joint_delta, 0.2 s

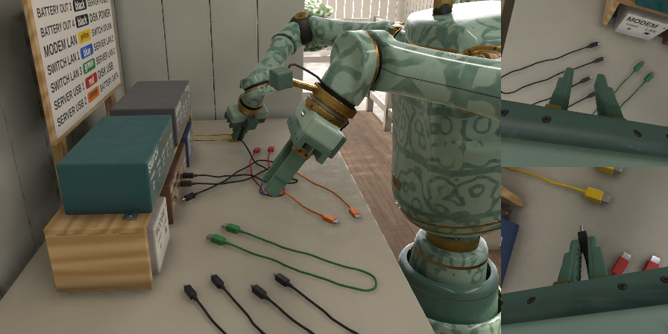R joints 111 41 -120 106 -151 105 -81, 544 -307 871, 27 -50 -82, -88 -47 -1, 11. L joints 22 96 1 127 104 -82 64, 476 404 1042, 57 1 -82, 1 -100 -1, 30. Torso joints 257. Base. Camera 508 1022 1324, 0 -92 -39, -100 1 -2

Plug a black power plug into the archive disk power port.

R520525496532491435428489 L495501503500499502500500 B500500500
